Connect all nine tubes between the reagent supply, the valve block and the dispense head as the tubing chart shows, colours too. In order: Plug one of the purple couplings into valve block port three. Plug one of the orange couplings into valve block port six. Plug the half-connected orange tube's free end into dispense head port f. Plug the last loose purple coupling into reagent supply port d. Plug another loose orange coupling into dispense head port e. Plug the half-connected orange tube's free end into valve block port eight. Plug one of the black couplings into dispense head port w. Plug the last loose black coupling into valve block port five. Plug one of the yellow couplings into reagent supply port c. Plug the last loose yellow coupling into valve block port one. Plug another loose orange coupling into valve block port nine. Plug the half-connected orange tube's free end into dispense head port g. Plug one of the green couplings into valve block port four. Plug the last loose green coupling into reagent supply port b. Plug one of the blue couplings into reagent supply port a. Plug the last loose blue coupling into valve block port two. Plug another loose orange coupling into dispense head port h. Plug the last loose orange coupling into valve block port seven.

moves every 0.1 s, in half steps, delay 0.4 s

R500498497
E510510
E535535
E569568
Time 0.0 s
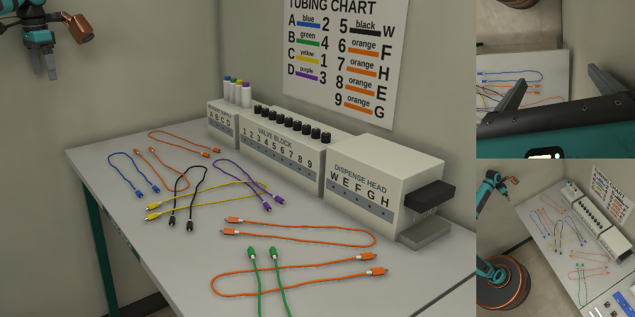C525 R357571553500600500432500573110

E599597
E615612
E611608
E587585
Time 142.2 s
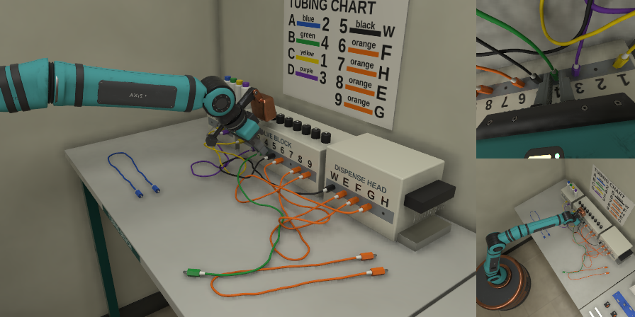C525 R514621521551579533446500584013

R489488495
R477474488
R459452471501498498500
R445432452500496500500
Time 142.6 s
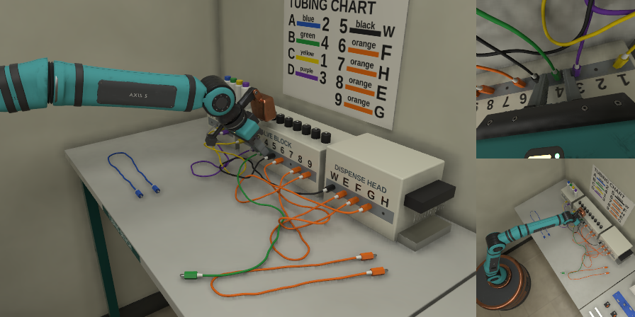C525 R514621520550580533446500584027

R446434422499486502500
R455448394496476502500
R471470369495464504500
R484486354496456505500
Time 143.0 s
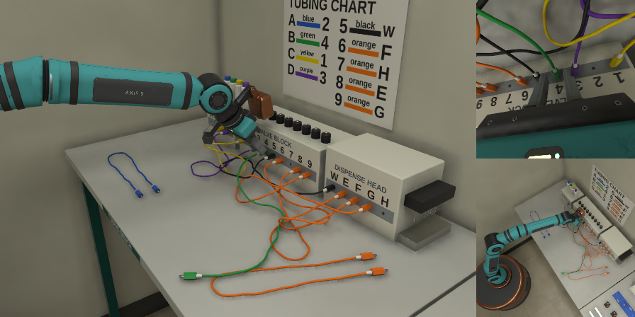C525 R511618518550580533446500584027

R491492345495450506500
R494498340495450506500
R495498340494450505500
R495498341494450505500
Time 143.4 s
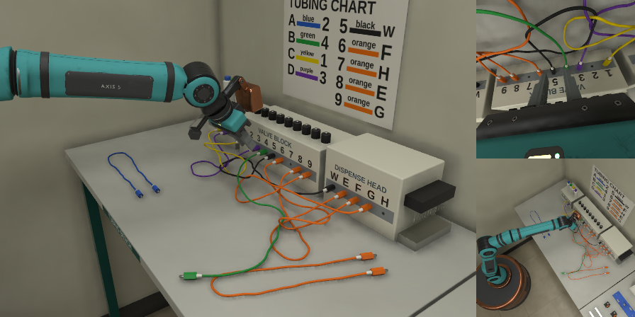C525 R503609503546581537436500577027

R495498339493448504500
R495498339493448504500
R494498339492448502500
R493498339491450504500
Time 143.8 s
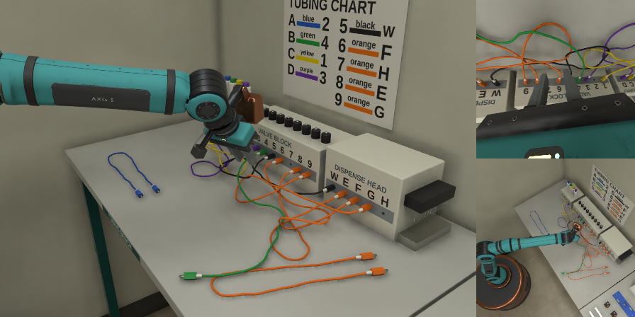C525 R502609476531583546417500556027

R493500339490450503500
R494500339492452502500
R494500343494460501500
R496498352494470500500
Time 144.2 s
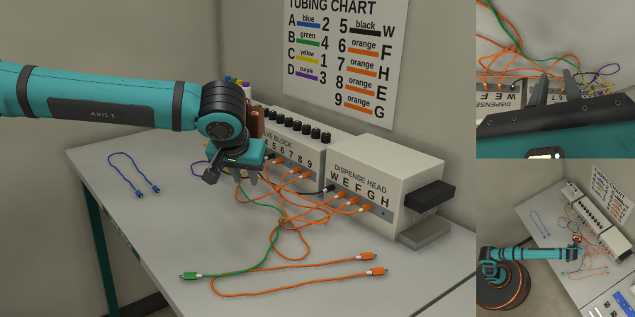C525 R502609450516585550404500529027

R495498376
R498498406496492502500
R496500440
hold
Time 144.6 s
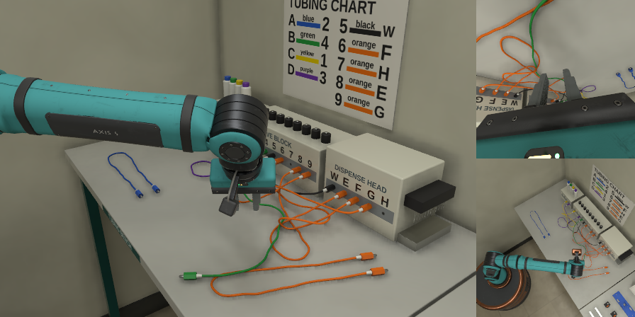C525 R501609423502587549400501502027

hold
R498496498
hold
hold
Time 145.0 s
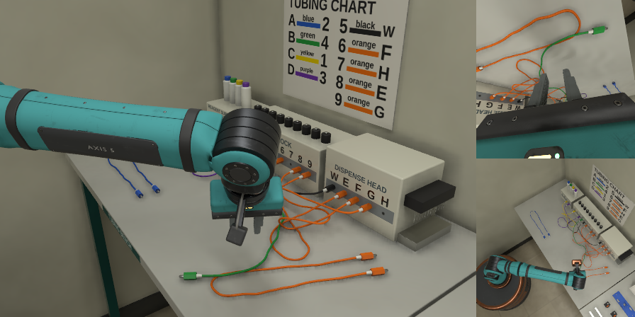C525 R501609407498588547400500495027

R490496501498488500505
R478498503496472498500
R462500504494448498500
R447500504492430497500
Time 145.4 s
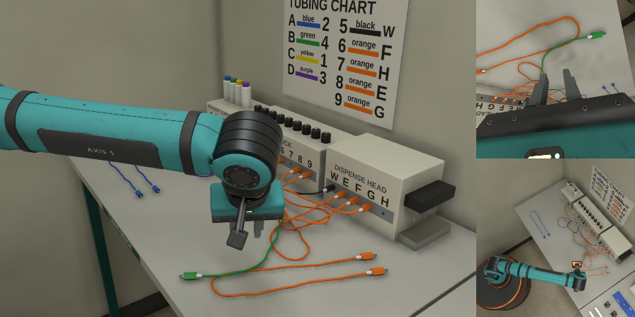C525 R501609404497588547400500495027

R436500504491414496500
R430500504487404494500
R425504502485398489500
R425510503482400484500
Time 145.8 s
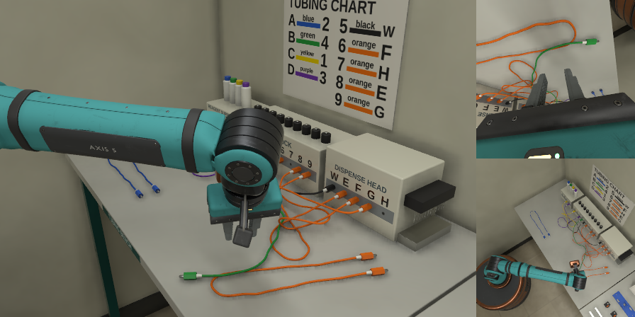C525 R497609404490589544403501477032

R431532501486414485500
R440554502489432491500
R457564500496458501500
R470558500502478508500
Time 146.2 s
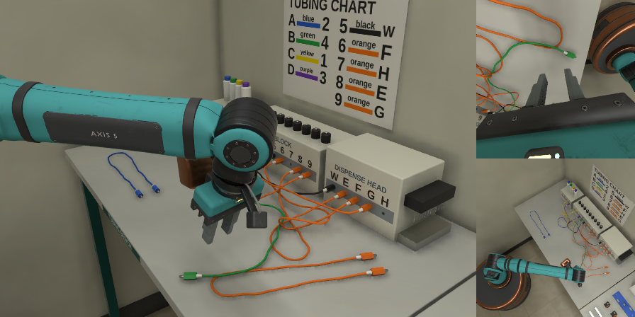C525 R486610405475593527429502430032

R485538500
R491518500502498506500
hold
hold
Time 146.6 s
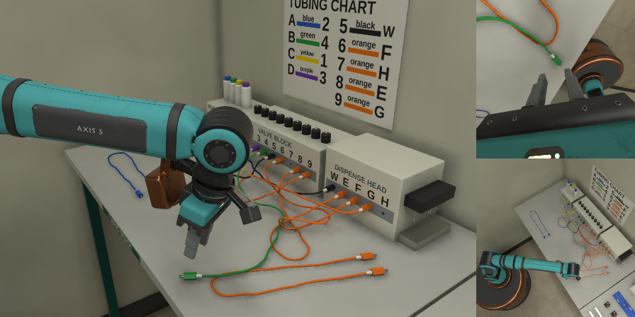C525 R477619405472595513459500409032

hold
R494508502502500504500
R489520505504500509500
R483538507505500513500
R482546508506502515500
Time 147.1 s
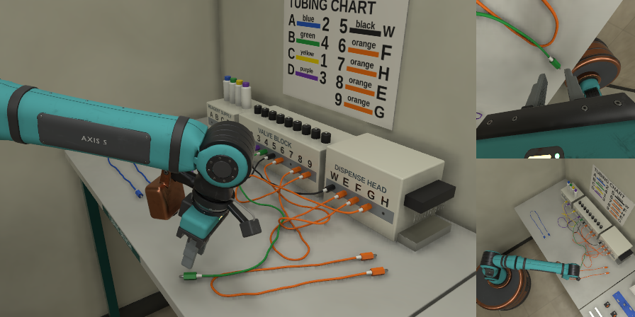C525 R476623405469594513461500408032

R485546506505502513500
R489538505
R494524502
R496510502500500500468
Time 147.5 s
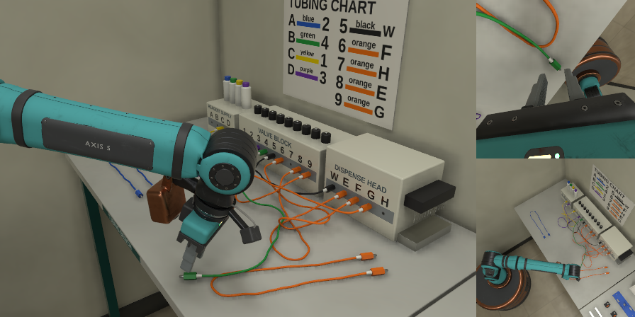C525 R475626406465593515461500408032

hold
hold
hold
R498496501
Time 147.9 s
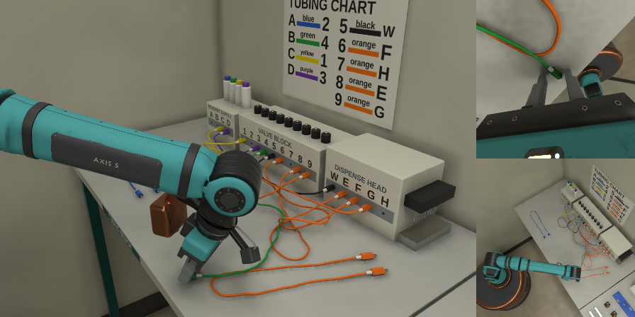C525 R473633407460590517460500408032

R498480501498500494500
R496456502495500489500
R496422506494502485500
R494400516494508485500
R494400546498520496500
